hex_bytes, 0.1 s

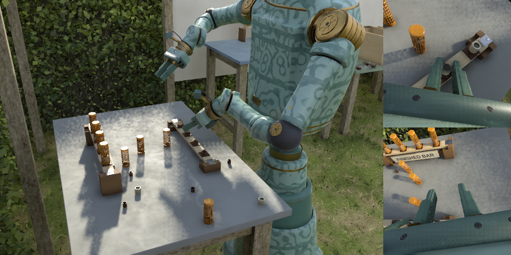R -120 438 1368, -65 64 -40, -52 1 86, 38. L -17 596 1237, -69 63 35, 45 -1 89, 17. Base. Camera 661, 0 44 90, 100 0 0

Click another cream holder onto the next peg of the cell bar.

800800800800800800A707E57FC823800800800FEE800800800
